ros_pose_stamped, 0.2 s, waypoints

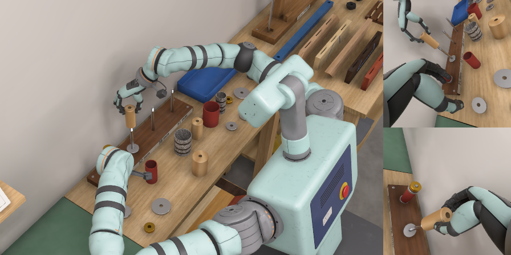R 619 18 202, 0 0 -100, 79 61 0, 25, tips 13 20 104, 18 58 105, 3 57 105. L 488 202 163, 0 0 -100, -64 77 0, 48, tips 13 -9 104, 18 -69 105, 3 -70 105. Base. Camera -168 884 1350, 38 -58 -72, -82 -57 3
right_pose: {position: {x: 0.6193, y: 0.0181, z: 0.2017}, orientation: {x: 0.443, y: 0.896, z: 0.001, w: 0.000}}
right_gripper: {position: 0.0251}
right_thumb: {thumb_x: 0.0128, thumb_y: 0.0197, thumb_z: 0.1044}
right_index: {index_x: 0.0180, index_y: 0.0575, index_z: 0.1052}
right_middle: {middle_x: 0.0031, middle_y: 0.0573, middle_z: 0.1052}
left_pose: {position: {x: 0.4883, y: 0.2017, z: 0.1631}, orientation: {x: 0.340, y: -0.940, z: 0.001, w: 0.001}}
left_gripper: {position: 0.0484}
left_thumb: {thumb_x: 0.0129, thumb_y: -0.0088, thumb_z: 0.1043}
left_index: {index_x: 0.0178, index_y: -0.0695, index_z: 0.1051}
left_middle: {middle_x: 0.0029, middle_y: -0.0700, middle_z: 0.1052}
base: {forward: 0.0000, left: 0.0000, turn_left: 0.000}

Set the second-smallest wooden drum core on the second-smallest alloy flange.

right_pose: {position: {x: 0.6195, y: 0.0175, z: 0.1950}, orientation: {x: 0.444, y: 0.896, z: 0.001, w: 0.001}}
right_gripper: {position: 0.0103}
right_thumb: {thumb_x: 0.0139, thumb_y: 0.0357, thumb_z: 0.1003}
right_index: {index_x: 0.0172, index_y: 0.0478, index_z: 0.1031}
right_middle: {middle_x: 0.0035, middle_y: 0.0526, middle_z: 0.1040}
left_pose: {position: {x: 0.4883, y: 0.2014, z: 0.1631}, orientation: {x: 0.340, y: -0.940, z: 0.000, w: 0.001}}
left_gripper: {position: 0.0488}
left_thumb: {thumb_x: 0.0136, thumb_y: -0.0086, thumb_z: 0.1043}
left_index: {index_x: 0.0179, index_y: -0.0697, index_z: 0.1051}
left_middle: {middle_x: 0.0029, middle_y: -0.0701, middle_z: 0.1052}
